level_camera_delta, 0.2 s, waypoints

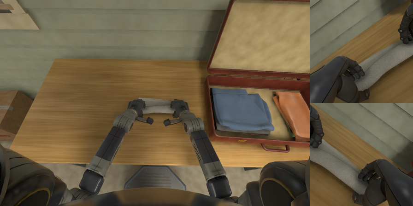R 105 732 369, -14 96 24, -9 -25 96, 37, tips 15 21 124, 21 73 125, 4 74 126, -13 74 122, -28 75 109. L -71 732 369, 15 97 19, -11 21 -97, 34, tips 15 -22 125, 21 -72 125, 4 -72 125, -13 -72 121, -27 -74 109. Base. Head 1 60. Camera 1561, 0 87 50, 100 0 0

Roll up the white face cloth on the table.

R500503500507500500501t500500500i500500500m500500500r500500500l500500500 L500502500507499500501t500500500i500500500r500500500l500500500 B500500500 E500499
